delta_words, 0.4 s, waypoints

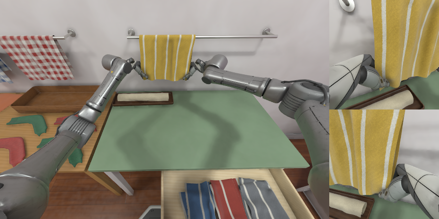R 129 425 706, -57 81 12, 3 -13 99, 0, tips 17 40 135, 24 53 135, 8 54 137, -11 51 132. L -118 418 700, 58 81 10, -1 13 -99, 0, tips 17 -44 136, 26 -56 136, 7 -55 137, -11 -52 132. Base. Head 0 46. Camera 1426, 0 72 69, 100 0 0

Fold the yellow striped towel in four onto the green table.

R left 1 up 8 near 37 tipnear 1 ccw 1t503523491i497489495m499491496r500500500 L left 1 up 2 near 31 tipnear 1 tipleft 1t503475490i496514494m499510495r500500500 B500500500
